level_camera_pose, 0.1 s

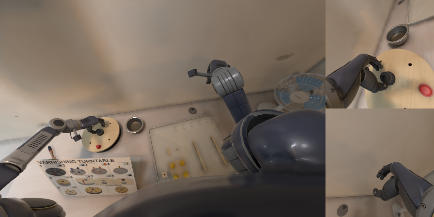R 229 363 421, 13 91 40, 27 -42 86, 36, tips 15 21 124, 23 72 125, 7 72 125, -10 40 66, -22 39 59. L -429 689 285, 0 100 0, -61 0 -79, 45, tips 16 -14 125, 23 -74 125, 6 -74 125, -10 -40 66, -22 -39 60. Base. Head -17 57. Camera 786, 0 84 54, 100 0 0
R557591355513591540527458586036t500500500i500500500m500500500r500500500l500500500 L393672321500600500439500421045t500500500i500500500m500500500r500500500l500500500 B500500500 E500500

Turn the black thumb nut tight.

R557591355513591540527458587036t500499500m501500500r500500499 L394672325500600500439500421031t499493499l500500499
